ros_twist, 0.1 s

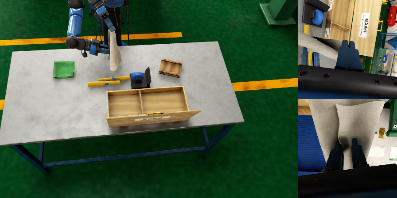R 527 -56 1087, 8 93 -37, -98 0 -21, 22. L 522 -31 1261, 65 44 -62, 71 -6 70, 2. Base. Camera 1534 -88 2312, -46 15 -88, 18 98 8

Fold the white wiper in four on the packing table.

right_twist: {linear: {x: 0.002, y: -0.014, z: -0.030}, angular: {x: -0.01, y: 0.12, z: 0.00}}
right_gripper: {position: 0.022}
left_twist: {linear: {x: 0.000, y: 0.000, z: 0.000}, angular: {x: 0.00, y: 0.00, z: 0.00}}
left_gripper: {position: 0.000}
cmd_vel: {linear: {x: 0.000, y: 0.000}, angular: {z: 0.00}}
